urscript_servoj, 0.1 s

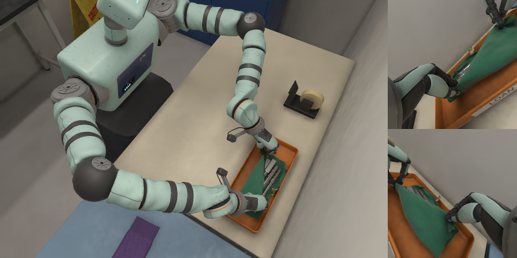R joints 116 60 -118 84 139 -14 8, 673 -146 60, 1 37 -93, 93 34 15, 0, tips 9 41 104, 17 37 104, 1 43 108. L joints 108 38 -92 91 74 -80 115, 635 20 43, 12 0 -99, -99 -5 -12, 0, tips 12 -33 105, 21 -40 105, 4 -39 106. Torso joints 150. Base. Camera 654 -457 883, -28 44 -85, 85 52 -1
servoj([2.0198, 1.0443, -2.0625, 1.4647, 2.4195, -0.2494, 0.1327]) # right
rq_move(255) # right
set_thumb([0.009, 0.041, 0.104]) # right
set_index([0.017, 0.037, 0.104]) # right
set_middle([0.001, 0.043, 0.108]) # right
servoj([1.8805, 0.6651, -1.6089, 1.5822, 1.2985, -1.4021, 2.0124]) # left
rq_move(255) # left
set_thumb([0.012, -0.033, 0.105]) # left
set_index([0.021, -0.040, 0.105]) # left
set_middle([0.004, -0.039, 0.106]) # left
set_torso([0.150])
set_base([0.000, 0.000, 0.0000])

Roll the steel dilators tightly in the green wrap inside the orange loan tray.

set_thumb([0.014, 0.056, 0.098]) # right
set_index([0.016, 0.028, 0.099]) # right
set_middle([0.004, 0.032, 0.102]) # right
servoj([1.8798, 0.6646, -1.6126, 1.5894, 1.2769, -1.4077, 2.0289]) # left
rq_move(253) # left
set_thumb([0.015, -0.053, 0.098]) # left
set_index([0.016, -0.029, 0.100]) # left
set_middle([0.004, -0.032, 0.102]) # left
set_base([0.000, 0.000, -0.0001])
